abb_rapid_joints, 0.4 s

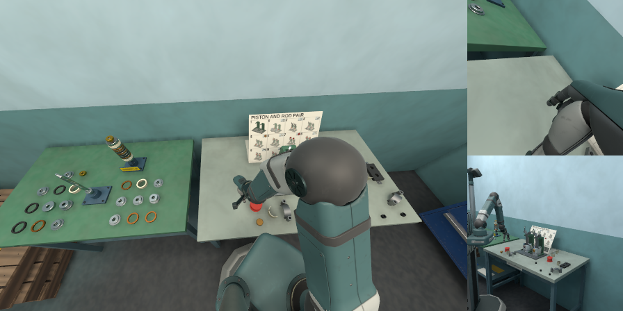R joints -63 33 135 -25 -1, 248 396 99, 0 0 -100, 45 89 0, 71, tips 15 -12 123, 15 104 124, 6 44 75. Torso joints 701. Base. Head 40 55. Camera -5 220 841, 44 37 -82, 64 -77 0
MoveAbsJ [-62.7,33.1,135.3,-25.4,-0.6], vmax, fine, tool0;
g_MoveTo 71.0;
Set_thumb [14.9,-12.2,123.0];
Set_index [15.3,103.9,124.3];
Set_middle [5.7,43.7,74.8];
Set_torso [700.6];
Set_base [0.0,0.0,0.0];
Set_head [40.0,55.1];

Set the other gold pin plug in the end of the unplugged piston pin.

g_MoveTo 71.1;
Set_thumb [14.7,-12.3,123.0];
Set_index [15.1,105.2,124.3];
Set_middle [5.9,44.5,74.7];
Set_base [-0.1,0.0,-9.5];
